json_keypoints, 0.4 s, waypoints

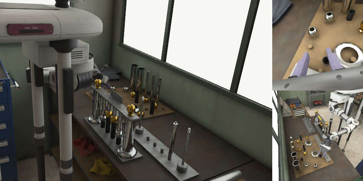R 675 440 906, 65 29 -70, 41 -91 0, 44. Base. Camera -276 -1025 1563, 60 71 -36, 78 -61 9
{"arm": {"points": [597.2, 405.6, 990.6, 662.4, 469.4, 906.2, 688.4, 410.8, 906.4]}, "base": [0.0, 0.0, 0.000]}

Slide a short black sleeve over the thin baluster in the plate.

{"arm": {"points": [605.0, 387.6, 991.5, 661.8, 457.1, 907.1, 692.1, 409.8, 907.2]}, "base": [0.1, 0.0, 0.000]}
